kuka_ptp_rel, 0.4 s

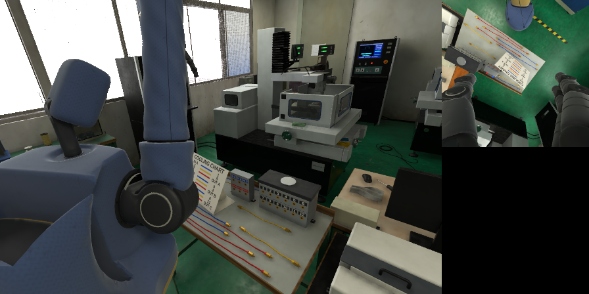R joints 162 -1 -144 76 -84 80 41, 693 -40 1713, 0 0 -100, 0 100 0, 152, tips 0 -92 177, 15 90 178, -15 90 178. Torso joints 839. Base. Camera -337 -499 1787, 89 23 -40, 22 -97 -7

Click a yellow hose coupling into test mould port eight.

PTP_REL {A1 -0.06, A2 0.24, A3 -0.06, A4 0.07, A5 0.06, A6 -0.11, A7 -0.06}
SET_base({forward 26.7, left 119.3, turn_left -10.19})
